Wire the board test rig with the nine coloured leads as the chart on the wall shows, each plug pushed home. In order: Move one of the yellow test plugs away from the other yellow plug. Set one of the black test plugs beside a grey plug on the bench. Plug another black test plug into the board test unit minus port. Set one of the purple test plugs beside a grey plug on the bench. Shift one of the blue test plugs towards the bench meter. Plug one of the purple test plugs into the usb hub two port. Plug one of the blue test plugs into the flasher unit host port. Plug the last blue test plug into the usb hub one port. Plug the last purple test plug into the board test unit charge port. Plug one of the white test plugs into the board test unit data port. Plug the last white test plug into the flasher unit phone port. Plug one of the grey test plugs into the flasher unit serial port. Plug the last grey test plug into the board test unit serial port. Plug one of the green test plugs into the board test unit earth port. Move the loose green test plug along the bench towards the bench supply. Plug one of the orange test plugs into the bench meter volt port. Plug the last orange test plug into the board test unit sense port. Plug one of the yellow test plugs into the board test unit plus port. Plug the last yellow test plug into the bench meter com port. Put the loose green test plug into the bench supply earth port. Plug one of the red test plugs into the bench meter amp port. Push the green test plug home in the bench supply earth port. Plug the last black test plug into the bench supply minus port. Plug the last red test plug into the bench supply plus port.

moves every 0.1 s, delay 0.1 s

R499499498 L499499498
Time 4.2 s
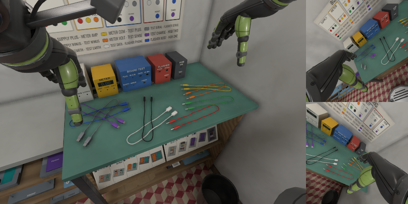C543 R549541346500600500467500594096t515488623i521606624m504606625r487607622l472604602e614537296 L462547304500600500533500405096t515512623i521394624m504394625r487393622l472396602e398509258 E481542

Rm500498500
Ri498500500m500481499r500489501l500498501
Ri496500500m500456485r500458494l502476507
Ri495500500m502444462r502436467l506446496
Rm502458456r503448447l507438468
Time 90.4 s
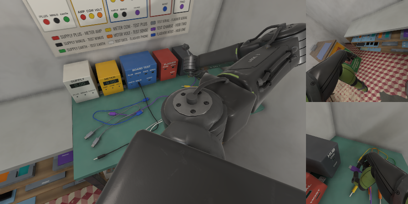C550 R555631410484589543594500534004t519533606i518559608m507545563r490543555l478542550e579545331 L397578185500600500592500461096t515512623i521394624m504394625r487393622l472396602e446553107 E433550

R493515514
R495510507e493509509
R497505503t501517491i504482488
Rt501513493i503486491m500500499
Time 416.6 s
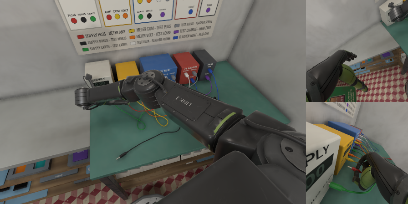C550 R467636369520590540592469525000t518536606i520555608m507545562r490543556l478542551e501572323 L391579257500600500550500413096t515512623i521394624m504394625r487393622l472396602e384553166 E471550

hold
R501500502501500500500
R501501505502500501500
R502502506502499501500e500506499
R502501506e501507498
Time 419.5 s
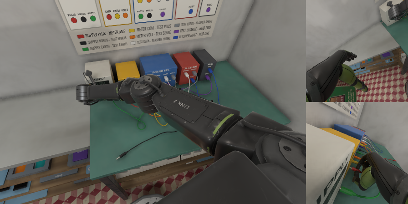C550 R465635376518589542592469526000t518536606i520555608m507545563r490543556l478542551e499574320 L392579257500600500550500413096t515512623i521394624m504394625r487393622l472396602e384553166 E471549

R500498500498502500500t503518488i502482486
R500498501t504517490i503485489
R500498503500500500500t504518488i504483487
R501498505t504519488i504482487
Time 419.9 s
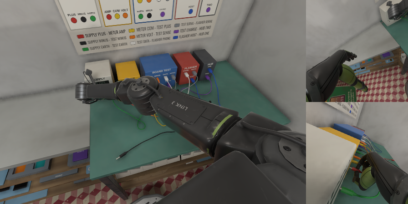C550 R465635376519590539592470525000t518536606i519555608m507545563r490543555l478542551e497574319 L391579257500600500550500413096t515512623i521394624m504394625r487393622l472396602e384553166 E471549

R501498507
R500499506
R500498506
R500497507
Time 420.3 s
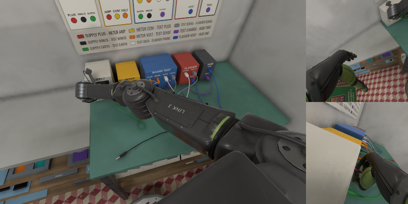C550 R464635378519590539592470525000t518536605i519555608m507545563r490543555l478542551e493575316 L391579258500600500550500413096t515512623i521394624m504394625r487393622l472396602e384553166 E471549

R501497507
Re494501492
hold
hold
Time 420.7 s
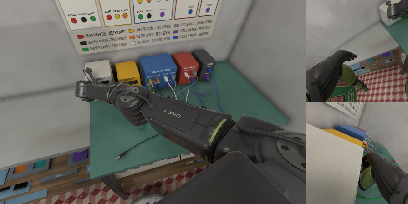C550 R463635379519590539592470525000t517536605i519555608m507545563r490543555l478542551e490577312 L391579258500600500550500413096t515512623i521394624m504394625r487393622l472396602e384553167 E471550

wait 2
Rt505518489i504483487
Rt503509496i502491495
Rt500499500i500499500
Rt500497500i500502500
Rt500495500i499504500
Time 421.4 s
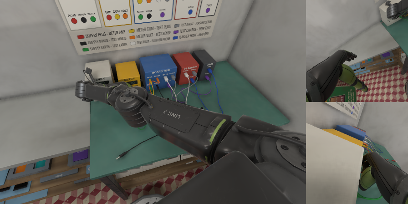C550 R463635379519590540592470525000t517536606i519556608m507545563r490543555l478542551e489577311 L391579258500600500550500413096t515512623i521394624m504394625r487393622l472396602e384553166 E471550

Rt500494500i499508499m500499503r500498502l500499502
Rt501494501i499508500m500498507r500499504l500499503
Rt500499501i499504500m500498507r500498507l501498506
Ri500501500m500499507l500500504
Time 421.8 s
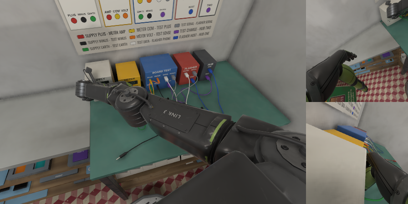C550 R464635380519590540592470525009t517529606i518563608m507544566r490542557l478541552e490577310 L392579257500600500550500413096t515512623i521394624m504394625r487393622l472396602e384553165 E471549

R502499499502499500500t500502500m500500505r500499503l500500502
R503500497506497501500r500500502l500500502
R504501495508495502500r500500502
R506501495507495503500m499501501
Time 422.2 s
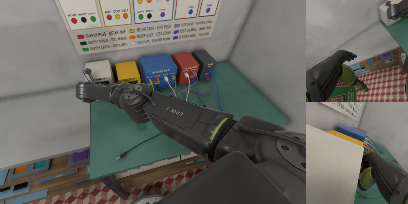C550 R464635380518588544591469526008t517530606i518564608m507543573r490541563l478540556e495576316 L392579257500600500550500413096t515512623i521394624m504394625r487393622l472396602e384553166 E471550

R504500496505497502500r500500502l500500502
hold
hold
Rr500499501l501499501
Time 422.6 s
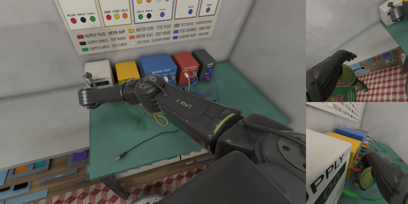C550 R464636378513585551591469528008t517530606i518564608m506544574r490541565l478540559e501576322 L391579257500600500550500413096t515512623i521394624m504394625r487393622l472396602e384553165 E471549

R501498499t500499500i500501500
R501493496
R500488493
R497484490499500503500
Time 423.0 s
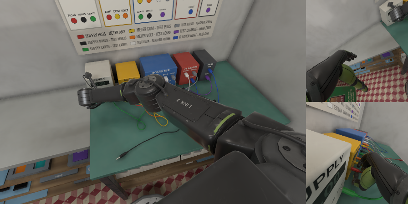C550 R464635378513585551591469528009t517530606i518565608m506544574r490540566l479539560e502575322 L391579257500600500550500413096t515512623i521394624m504394625r487393622l472396602e384553165 E471550

R493482488498501506500e504484507
R485487488497501514500e504483507
R479494489495500521500
R477498491495500523500
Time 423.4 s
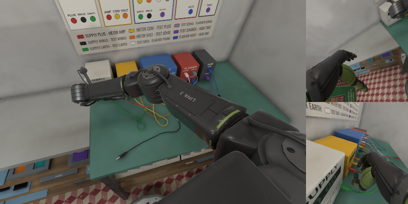C550 R459629373504587549594480528010t517530606i518565608m506544574r490540566l479539560e504569326 L391579257500600500550500413096t515512623i521394624m504394625r487393622l472396602e384553166 E471550

R479500493495501521500
R486502497497500513500
R494503500499500505500
R498502500
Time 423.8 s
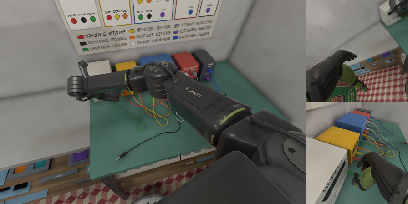C550 R449629370479588543596509528010t517530606i518565608m506544574r490540566l479539560e507568328 L391579257500600500550500413096t515512623i521394624m504394625r487393622l472396602e384553165 E471549

hold
hold
R502499500
R502500500
R500504501
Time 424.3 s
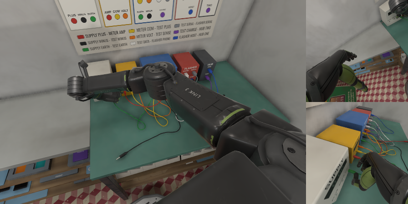C550 R449630370478588543595510528010t517530606i518565608m506544574r490540566l479539560e507569328 L391579257500600500550500413096t515512623i521394624m504394625r487393622l472396602e384553165 E471550

R498508503
R498511504
R499511504
R499508503
